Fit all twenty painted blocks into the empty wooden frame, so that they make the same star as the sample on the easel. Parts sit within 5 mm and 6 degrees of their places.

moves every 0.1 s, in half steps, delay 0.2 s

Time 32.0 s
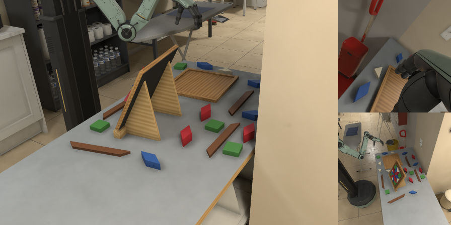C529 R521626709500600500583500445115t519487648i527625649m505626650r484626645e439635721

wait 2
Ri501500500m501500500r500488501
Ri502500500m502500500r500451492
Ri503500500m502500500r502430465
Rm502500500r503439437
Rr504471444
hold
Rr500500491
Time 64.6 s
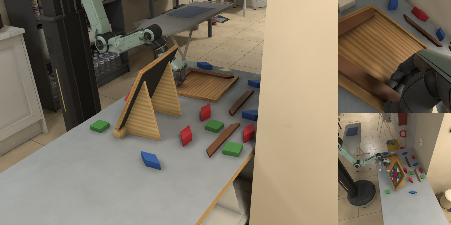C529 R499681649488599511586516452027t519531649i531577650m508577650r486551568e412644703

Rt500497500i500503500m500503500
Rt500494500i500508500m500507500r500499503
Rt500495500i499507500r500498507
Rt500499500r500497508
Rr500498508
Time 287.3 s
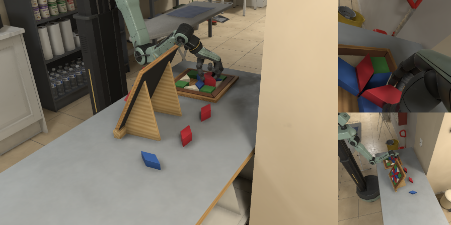C529 R541672639499600500597501526036t519527648i530582650m509582650r486552567e464656683

R500510500
R499508502
R499506502
hold
hold
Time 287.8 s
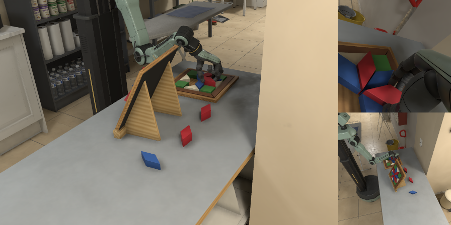C529 R541675639499600500597501526036t519527648i530582650m509582650r486552567e464656684

R500500500
hold
Rt501508499i500496500m499496499
R500500500t500503500i500499500m500499500
Rt500499500i500501500m500501500
hold
Rt500499500i500501500m500501500
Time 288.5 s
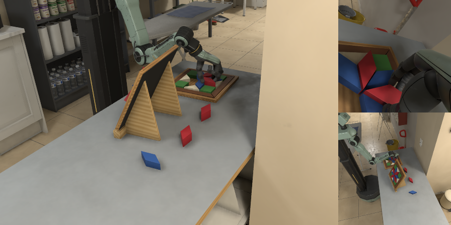C529 R541675639499600500597501526037t519526649i531582650m509583650r486552567e463657684

Ri500501500m500501500
Rt500497500i500503500m500503500
Rt500495500i500508500m500507500r500499503
Rt500497500i500506500r500497507
Rr500497508
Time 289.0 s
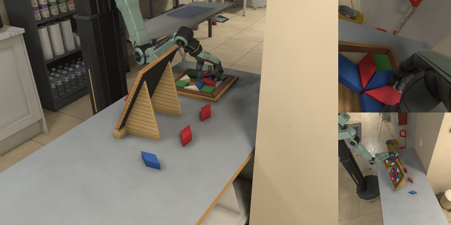C529 R541675639499600500597501526043t519524649i531585650m509586650r486552567e463657684

Rr500498508
Rr500499505
Rr500500504
hold
hold
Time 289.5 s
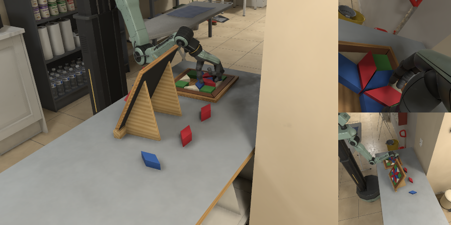C529 R541675639499600500597501526050t519521649i531590650m509591650r486548578e463657684

R498480487498506499500t500497500i500503500m499502500
R496462468496516499500
R490468431491534498500
R486482396488552498500m500501499
R484492379484560500500
R484496374483562501500
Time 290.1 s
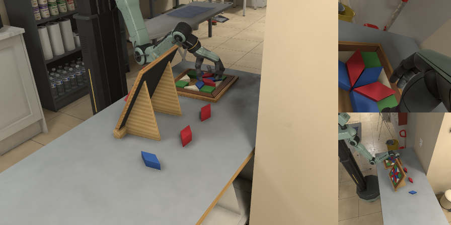C529 R540670630500600497599500512055t519519649i531593650m508593650r486549580e464656681

R484498371483564504500
R484502371482564506500
R485508375482562509500
R486512383484558510500
R491516406486548507500
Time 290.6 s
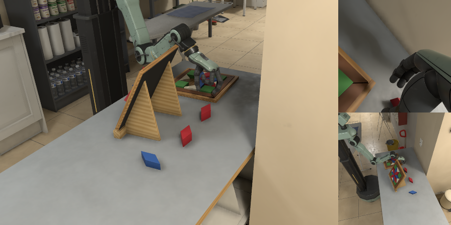C529 R534669595492599486589501454055t519519649i531593650m508593649r486549580e466652674

R494520432489534507500
R497514466492516504500
hold
R500502503497500500500
hold
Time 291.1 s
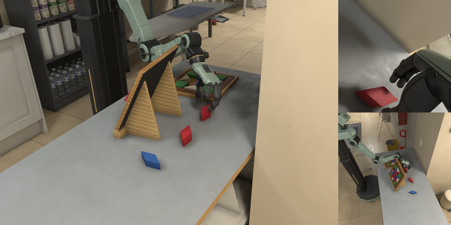C529 R531673573479596483566501425055t519519649i531593650m508593649r486549580e472647667

R500504500
R500522500
R500538500
R500532500
R500516500
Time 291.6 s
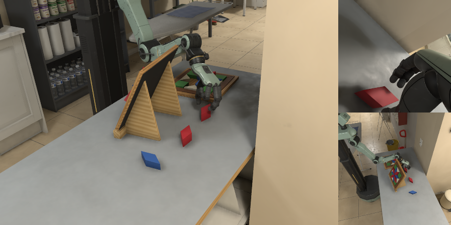C529 R531675573479596482566500424055t519519649i531593650m508593649r486549580e472647668

hold
hold
hold
Rt500504500i500496500m500497500
Rt500506500i500495500m500496500
Ri500495500m500496500
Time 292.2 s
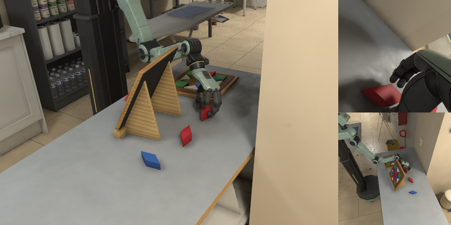C529 R531679573479596482566500425055t519519649i531593650m508593649r486549580e471648669

Rt500505500i500494500m500496500
Rt500504500i500494500m500496500
Rt500504500i500494500m500496501
Rt500504500i500494500m500496501
Rt500499500i500499500m500495500
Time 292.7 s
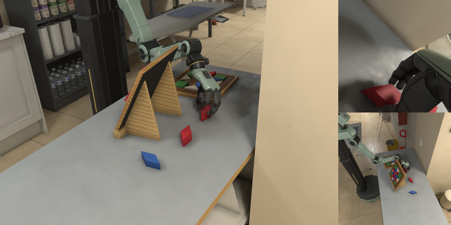C529 R531679573479596482566500425042t519525649i531585650m508588649r486549580e471648669

Rm500494500
Rm500498499
Rt501507499i500496499
Rt501512498i499494499m500498499r500500497
Rt501514498i499493499m500496499r500500496
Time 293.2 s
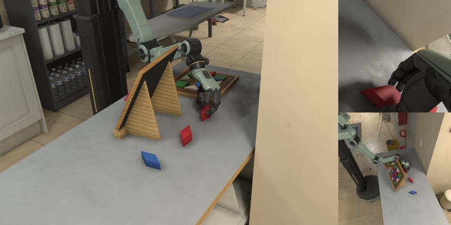C529 R531679573479596482566500425039t519524649i531583650m508582650r486549580e471648669

hold
R499488504r500500497
R498468509t501511498i499493498m500495498r500500497
R493456523r500500497
R484454550r500501497
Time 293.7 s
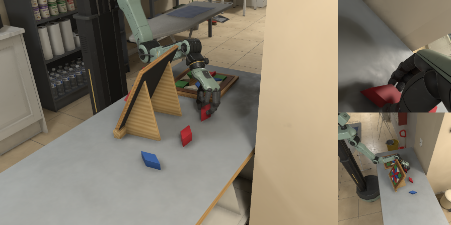C529 R531678573479596482566500425036t519527649i531582651m508583650r486549576e471648669

R478466573r500501497
R475482581
R478500576r500501497
R483516557
R490528533
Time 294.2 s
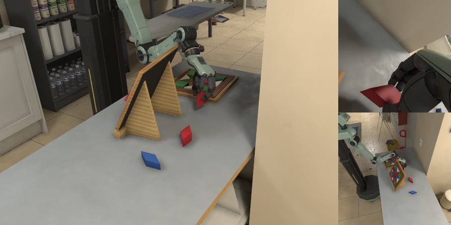C529 R527669588480596481566499425036t519527649i531582650m508582650r486550571e467653678

R497536513m500496499r500501498
R499534502
R500530500
R500522500
R500512500
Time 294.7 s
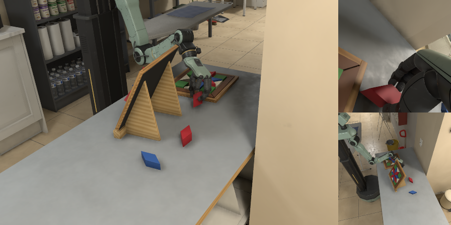C529 R524676596479596482566500425036t519527649i531582650m508582650r486551567e463657685

R500504500
hold
hold
Rt501509498i500495499m500497499
Rt500503500i500498500m500499500
Rt500499500i500501500m500501500
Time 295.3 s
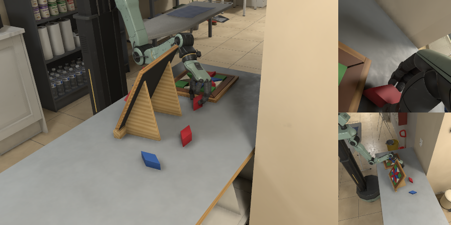C529 R524679596479596482566500425036t519527649i531582650m508583650r486551567e462658686

hold
Ri500501500m500501500
Rt500499500i500501500m500501500
Rt500497500i500503500m500503500
Rt500493500i500508500m500507500r500499504
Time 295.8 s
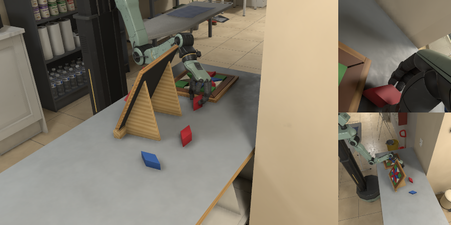C529 R524679596479596482566500425039t519525649i531583650m508584650r486551567e462658686

Rt501494500i500508500m500507500r500497507
Rt501498500r500498509
Rr500499507
Rr500500505
Rr500500503
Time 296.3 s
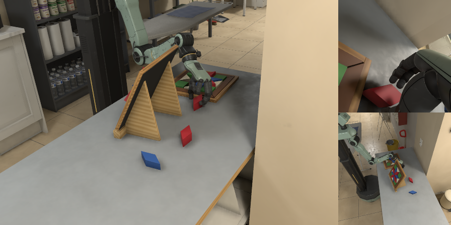C529 R524679596479596482566500425053t519519649i531592650m509592650r486549575e462658686

hold
Rr500500501
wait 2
R500472500t500499500i500501500m500502500
R502440501
R508410506501498498500
R515394513503494500500
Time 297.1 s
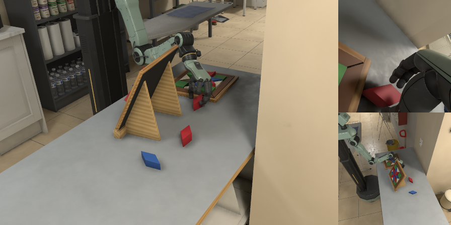C529 R524677596479596482566500425053t520520649i531592650m509592650r486549579e462657686

R530386526504488498500
R546388539505482497500
R561400552507476495500
R572412561508470494500
R581428569510466495500
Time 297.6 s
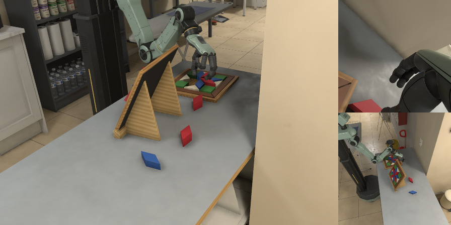C529 R531649602483597482572499431055t520519649i531593650m509594650r486549579e473651676

R587440574511464496500
R593450576512464495500
R596460579512462495500
R597470580512460495500
R597478580515460495500
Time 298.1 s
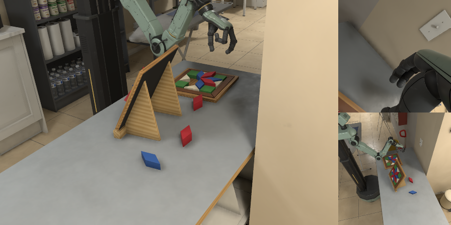C529 R554630621493599486590500456055t520519649i531593650m509594650r486549579e489640671

R596488579514462496500
R590496574514464496500
R573506562511470496500
R552514544508480496500
R527510523504490498500
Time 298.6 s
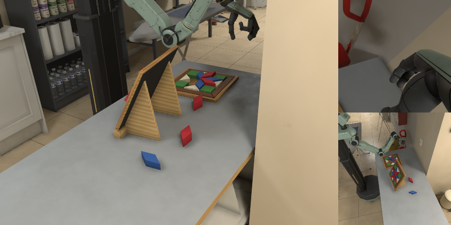C529 R580625642499600497600501492055t520519649i531593650m509594650r486549579e502631673

R509504508
hold
R500502500501500498500
hold
hold
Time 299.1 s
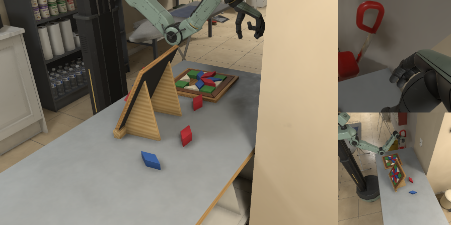C529 R588627648499600500600501501055t520519649i531593650m509594650r486549579e505629674

B495500500
B488500500
B479500500
B470500500
B462500500
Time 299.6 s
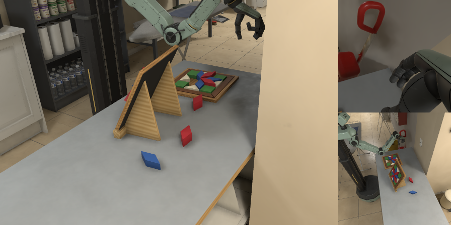C529 R586627649499600500600501501055t520519649i531593650m509594650r486549579e503629675

B457500500
B451500500
B446500500
B442500500
B440500500
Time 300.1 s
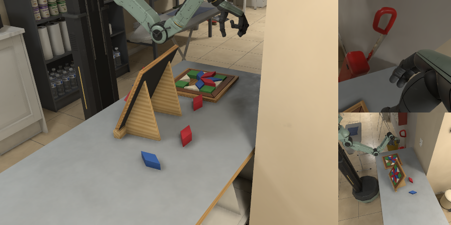C529 R568627662500600500600500501055t520519649i531593650m509594650r486549579e485629687

B439500500
B440500500
B442500500
B445500500
B450500500
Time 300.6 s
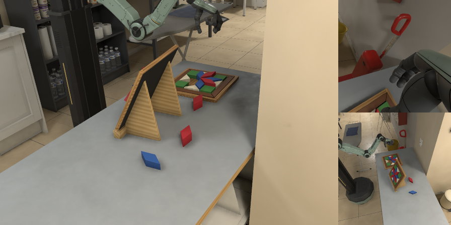C529 R540627680500600500600500501055t520519649i531593650m509594650r486549579e457629706

B455500500
B462500500
B469500500
B477500500
B486500500
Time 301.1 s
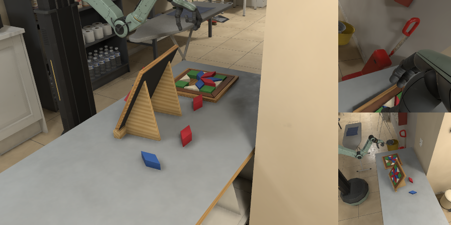C529 R518627695500600500600500501055t520519649i531593650m509594650r486549579e435629721

hold
B499500498
B500500493
B500500487
B501500482
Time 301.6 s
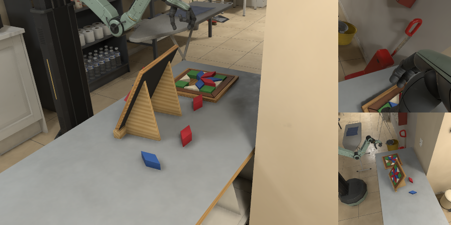C529 R512627699500600500600500501055t520519649i531593650m509594650r486549579e429629724

B500500478
R500500497 B500500474
B500500469
B500500464
R498500499 B500500459
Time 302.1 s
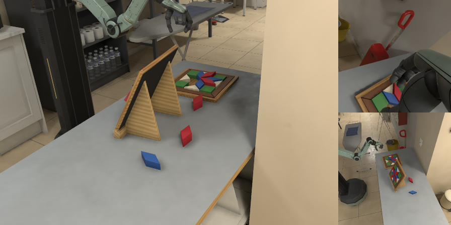C529 R506627687500600500600500494055t520519649i531593650m509594650r486549579e426629718

B500500456
B500500452
B500500449
B500500445
R498498499 B500500443
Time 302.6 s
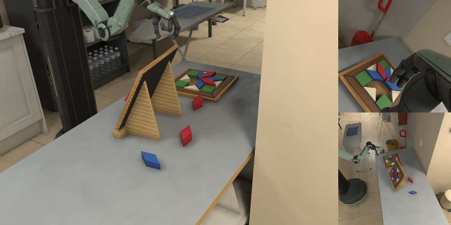C529 R490627662500600500598500478055t520519649i531593650m509594650r486549579e415629706

B500500440
B500500437
B500500435
B500500434
B500500432
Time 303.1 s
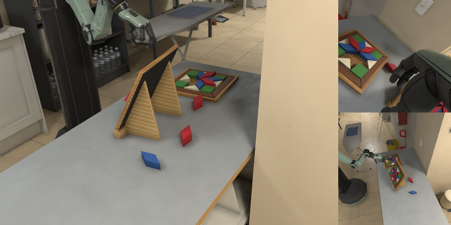C529 R461627633500600500590500457055t520519649i531593650m509594650r486549579e398629693

R500500500 B500500431
B500500431
B500500431
B500500430
B500500431
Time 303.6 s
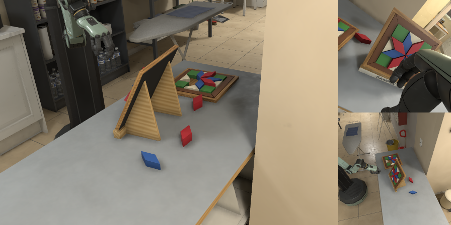C529 R420627608500600500576500435055t520519649i531593650m509594650r486549579e375629682

R498500500 B500500432
B500500433
B500500435
B500500437
B500500439
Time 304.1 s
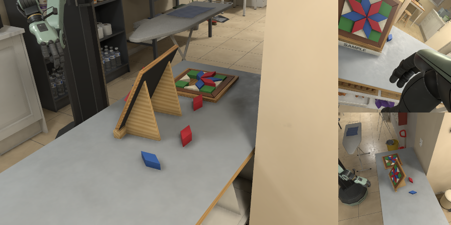C529 R373627594500600500556500417055t520519649i531593650m509594650r486549579e350629678

B500500441
B500500445
R503500501 B500500448
B500500451
B500500454
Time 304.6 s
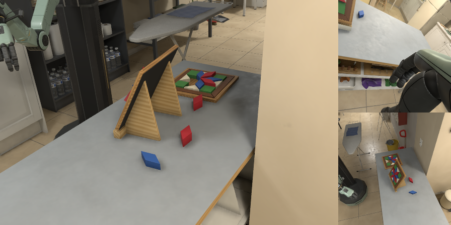C529 R331627593500600500535500406055t520519649i531593650m509594650r486549579e327629680

B500500458
B500500463
B500500468
R502500499 B500500472
B500500476
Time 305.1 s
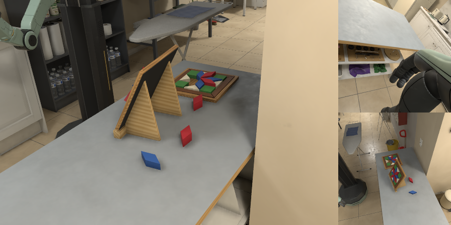C529 R300627599500600500519500402055t520519649i531593650m509594650r486549579e312629685

B500500481
B500500486
R503498500 B500500491
hold
B502500501
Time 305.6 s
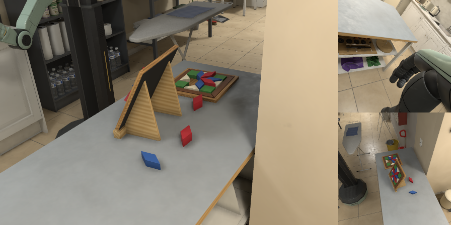C529 R286627603500600500510500401055t520519649i531593650m509594650r486549579e304629688

B506500505
B511500509
B517500513
B522500517
B526501521
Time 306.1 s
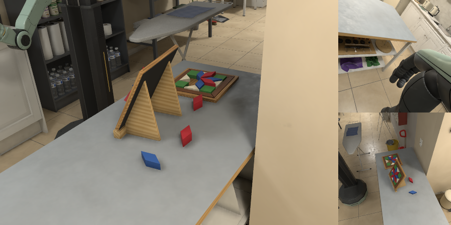C529 R286626601500600500511500401055t520519649i531593650m509594650r486549579e303629686

R501502499 B531501524
B536501525
R500502497 B540501528
B544501533
B548502536
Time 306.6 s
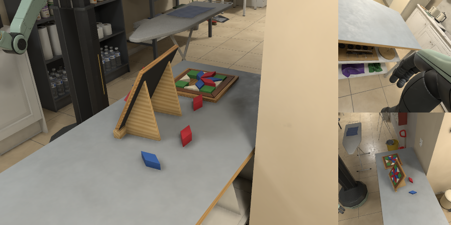C529 R294627582500600500519500402055t520519649i531593650m509594650r486549579e304629668

B551502538
B554502539
B556502541
R502500499 B559503544
B561503545
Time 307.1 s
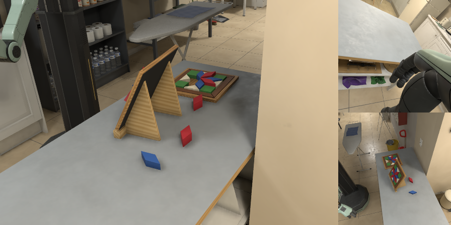C529 R310627552500600500533500405055t520519649i531593650m509594650r486549579e308629639

B563503545
B564503546
B565503547
B565503547
B564503548
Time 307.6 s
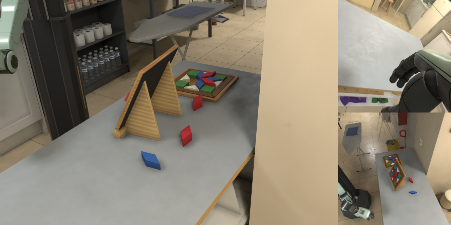C529 R336627517500600500549500413055t520519649i531593650m509594650r486549579e319629603

B564503548
B564503546
B563503545
R500500500 B560503544
B558503543
